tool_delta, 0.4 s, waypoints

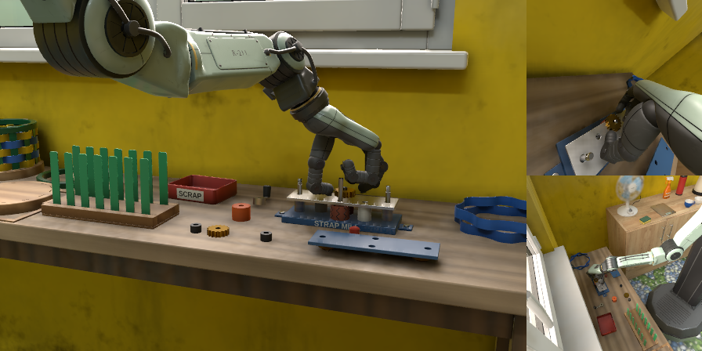R 141 261 954, 2 100 1, 98 -2 20, 27, tips 22 25 129, 22 88 130, 8 53 89, -13 48 80. Camera 304, 0 23 97, 100 0 0

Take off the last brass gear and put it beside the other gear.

R500499504500500500497t500503500i500497500m500500500r500500500
